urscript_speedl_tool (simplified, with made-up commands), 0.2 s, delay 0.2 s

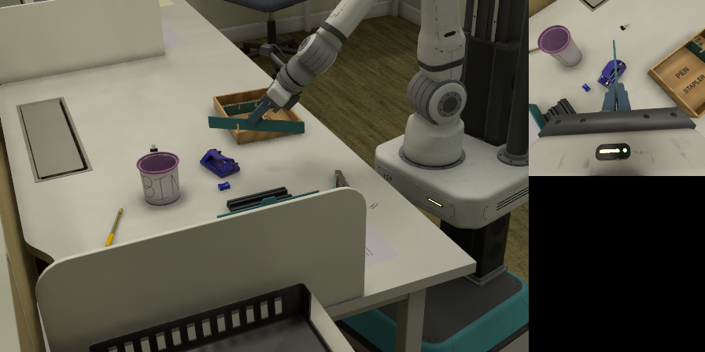R -57 732 1543, -65 73 18, 28 0 96, 3. Base. Camera 870, -2 50 87, 100 5 0

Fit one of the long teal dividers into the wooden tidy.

speedl(in_tool([0.105, 0.248, 0.096, -0.66, -0.04, 0.71]), a=5)
rq_move(255)
set_base([0.000, 0.000, 0.00])
